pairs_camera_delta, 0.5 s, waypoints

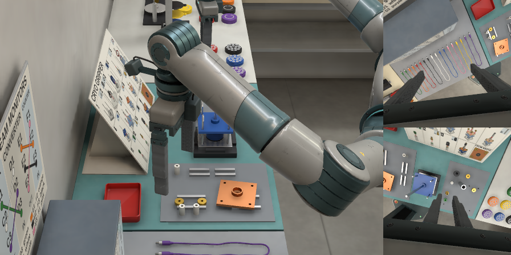R 42 -238 1930, -1 82 57, -14 -57 81, 29. L -31 73 1222, -1 82 58, 34 -54 77, 128. Base. Camera 1979, 1 -82 -58

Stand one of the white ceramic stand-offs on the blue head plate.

R: position x=-16 y=+155 z=+139 rotation rx=+0.4 ry=-1.2 rz=-0.9 | L: position x=+0 y=+0 z=+0 | base forward=+0 left=+0 turn_left=+0.0
